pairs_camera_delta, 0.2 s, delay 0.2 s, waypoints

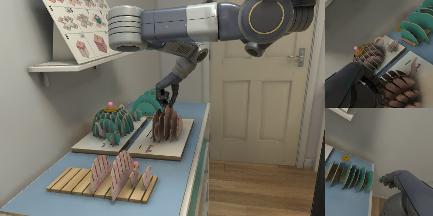R 119 -279 1181, 6 95 32, -82 -13 56, 96, tips 15 -12 123, 21 106 124, 4 106 125, -13 107 122, -28 104 102. L 26 -13 934, 7 94 34, 91 7 -40, 0, tips 16 -42 124, 21 -56 124, 4 -53 122, -10 -40 66, -21 -39 60. Base. Camera 436, -6 -95 -32

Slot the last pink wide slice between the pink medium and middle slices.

R: position x=+0 y=+0 z=+1 | L: position x=+0 y=+12 z=+4 rotation rx=+0.1 ry=+0.0 rz=+0.1 thumb thumb_x=+2 thumb_y=-14 thumb_z=-6 index index_x=+0 index_y=+6 index_z=-2 middle middle_x=+0 middle_y=+6 middle_z=-3 ring ring_x=+0 ring_y=+0 ring_z=+0 little little_x=-1 little_y=+0 little_z=+0 | base forward=+0 left=+0 turn_left=+0.0
